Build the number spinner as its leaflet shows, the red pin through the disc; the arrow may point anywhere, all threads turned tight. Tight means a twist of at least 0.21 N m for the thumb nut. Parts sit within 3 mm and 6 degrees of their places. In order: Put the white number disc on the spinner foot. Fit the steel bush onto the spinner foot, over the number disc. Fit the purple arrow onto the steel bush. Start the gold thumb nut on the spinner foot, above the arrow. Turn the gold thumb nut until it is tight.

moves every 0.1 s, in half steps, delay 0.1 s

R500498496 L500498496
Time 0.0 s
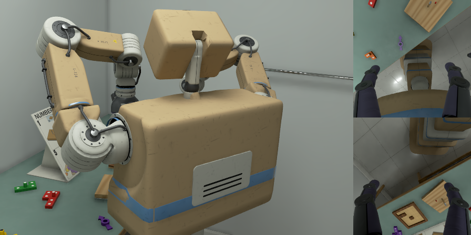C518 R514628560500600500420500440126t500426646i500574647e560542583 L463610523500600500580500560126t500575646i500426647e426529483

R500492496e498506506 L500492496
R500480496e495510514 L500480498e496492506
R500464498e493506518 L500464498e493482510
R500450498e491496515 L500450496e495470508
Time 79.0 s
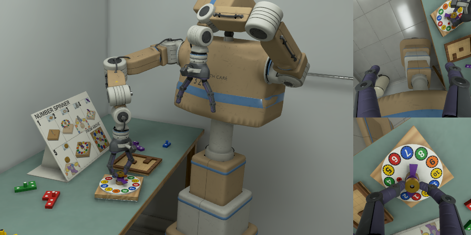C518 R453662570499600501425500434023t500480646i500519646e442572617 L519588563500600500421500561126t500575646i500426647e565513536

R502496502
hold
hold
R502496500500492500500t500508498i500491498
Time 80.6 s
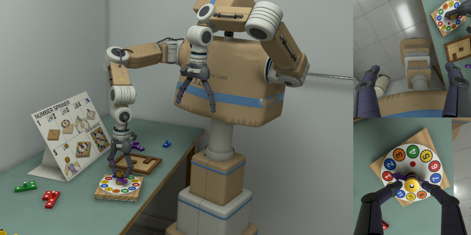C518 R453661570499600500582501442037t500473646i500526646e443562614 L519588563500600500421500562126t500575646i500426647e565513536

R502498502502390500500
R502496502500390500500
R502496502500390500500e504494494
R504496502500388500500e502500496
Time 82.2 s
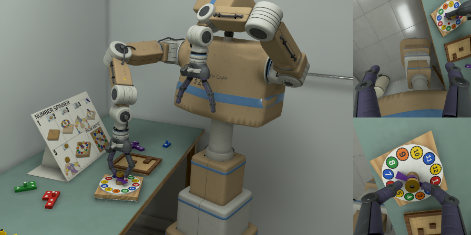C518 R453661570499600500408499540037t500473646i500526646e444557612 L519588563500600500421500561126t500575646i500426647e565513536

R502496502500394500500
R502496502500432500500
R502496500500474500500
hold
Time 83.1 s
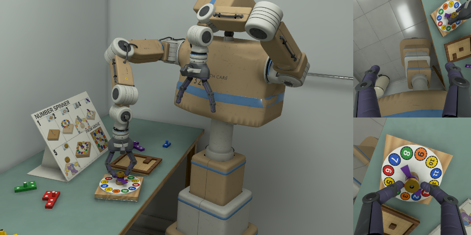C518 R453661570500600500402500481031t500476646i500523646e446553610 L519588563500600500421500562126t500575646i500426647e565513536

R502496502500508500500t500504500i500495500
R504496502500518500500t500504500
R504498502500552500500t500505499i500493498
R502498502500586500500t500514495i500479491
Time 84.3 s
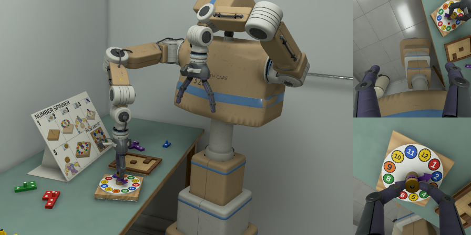C518 R453662570500600500467500594021t500481645i500519646e442563615 L519588563500600500421500562126t500575646i500426647e565513536

R504496500500606500500
R504496500500608500500
R504496500500608502500
R504496500500606502500e504516500
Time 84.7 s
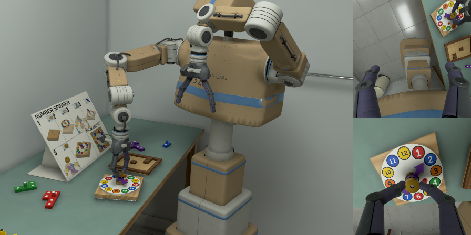C518 R453662570500600500551500586021t500481645i500519646e442568616 L519588563500600500421500562126t500575646i500426647e565513536

R504496500500606500500e502502500
R504496500498604500500e500496498
R504496500500586502500
R504496500500568502500e504502498
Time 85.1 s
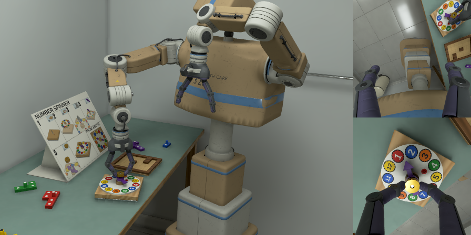C518 R453662570500600500596500527021t500481645i500519646e441569616 L519588563500600500421500562126t500575646i500426647e565513536

R504496500500560500500
R502496500500556500500e502494498
R502496500500556500500
R504496500500556502500
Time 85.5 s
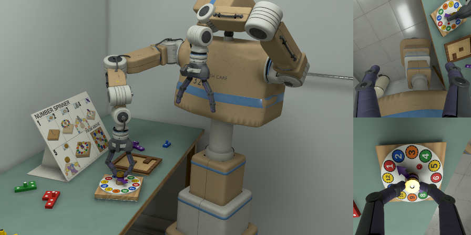C518 R453662570500600501598500481021t500481645i500519646e442570616 L519588563500600500421500562126t500575646i500426647e565513536

R504496500500558502500e504502498
R502496500498558500500e502496494
R502496500498556500500
R502496500500554500500
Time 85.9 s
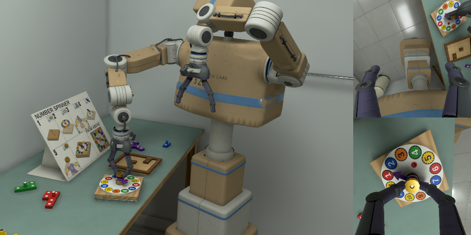C518 R453662570500600500583501444021t500481645i500519646e442570616 L519588563500600500421500561126t500575646i500426647e565513536

R502496500500542500500
R502496500500528502500e505496492
R504496500500522502500
R502496502500496500500e502506500
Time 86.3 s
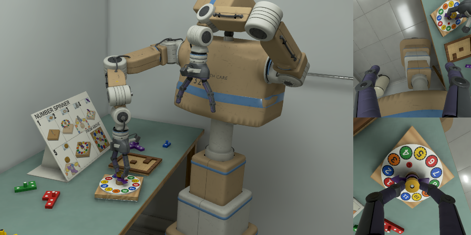C518 R453662570500600500563501422021t500481645i500519646e442570616 L519588563500600500421500562126t500575646i500426647e565513536

Re500508504
hold
hold
hold
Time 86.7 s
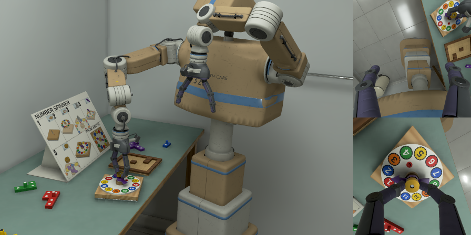C518 R453662570500600500564500424021t500481645i500519646e441571617 L519588563500600500421500562126t500575646i500426647e565513536

R502496500500500500500t500516493i500475489
R502494500t500504499i500494499e502488496
R502482502t500499500i500501500e498478498
R502468502t500497500i500503500e496472500
R498444506t500494499i500506499e492454501
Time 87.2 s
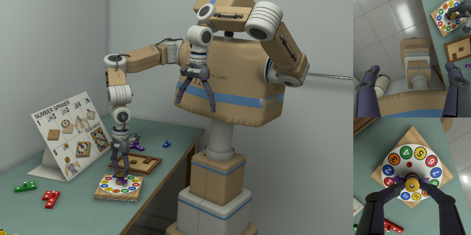C518 R453661570500600500565500424025t500479646i500520647e441569617 L519588563500600500421500562126t500575646i500426647e565513536

R491428511t500483500i500517500e487436509
R480428525e479434519
R467436538e473438534
R452442549t500496500e468436550
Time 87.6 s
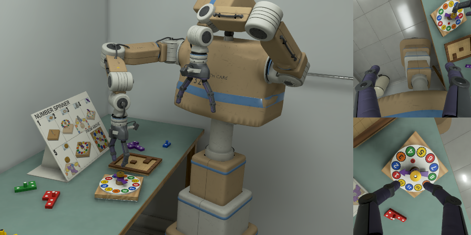C518 R450648572500600500565500424051t500466646i500533646e438557619 L519588563500600500421500562126t500575646i500426647e564513536

R442446558e470440558
R442450560e474454558
R450458551
R465468538
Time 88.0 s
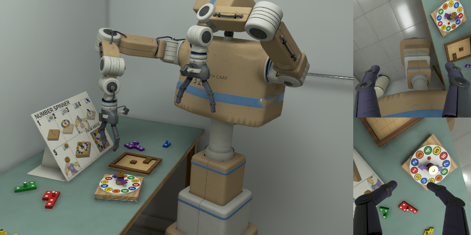C518 R439637583500600500564500424059t500462646i500537646e431545632 L519588563500600500421500561126t500575646i500426647e565513536

R478478524
R491486511
hold
hold
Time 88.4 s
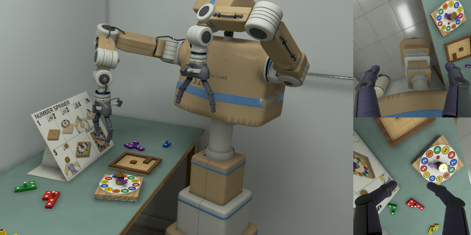C518 R433633589500600500565500424059t500462646i500537646e429542638 L519588563500600500421500562126t500575646i500426647e565513536

R504498500
hold
hold
hold
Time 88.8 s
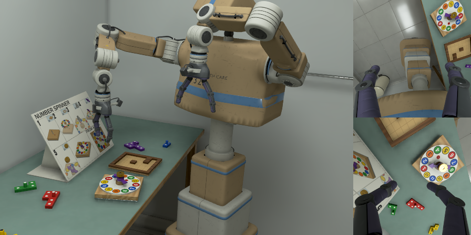C518 R433633589500600500564500424059t500462646i500537646e429542638 L519588563500600500421500562126t500575646i500426647e565513536

hold
hold
hold
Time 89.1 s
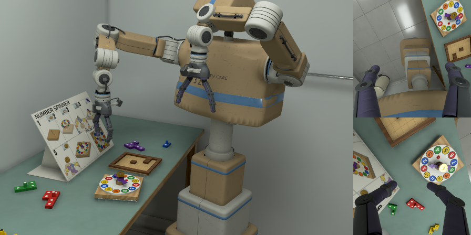C518 R433633589500600500564500424059t500462646i500537646e429542638 L519588563500600500421500562126t500575646i500426647e565513536

R504496500
hold
hold
R504498500
done
